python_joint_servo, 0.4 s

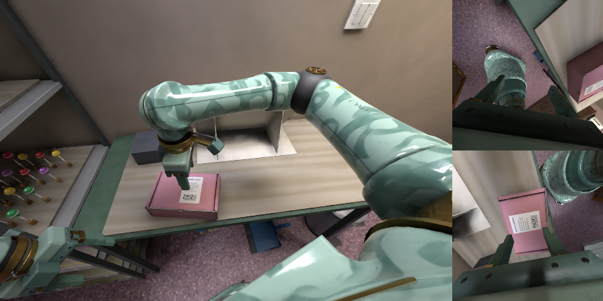R joints 94 24 -86 111 123 -114 -120, 423 -58 171, 3 0 -100, -89 45 -2, 60. L joints 35 61 -40 126 111 -96 98, 358 210 79, -7 -43 -90, 35 -85 39, 90. Torso joints 306. Base. Head -27 47. Camera 149 -36 541, 61 -31 -73, -45 -89 0
right.servo_j([1.643, 0.425, -1.506, 1.932, 2.144, -1.984, -2.087])
right.gripper.move(0.060)
left.servo_j([0.609, 1.057, -0.700, 2.192, 1.943, -1.670, 1.717])
left.gripper.move(0.090)
torso.move(0.306)
base.move(0.000, 0.000, 0.000)
head.move(-0.468, 0.825)

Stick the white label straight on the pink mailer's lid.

right.servo_j([1.722, 0.411, -1.505, 1.944, 2.239, -2.005, -2.044])
head.move(-0.466, 0.824)
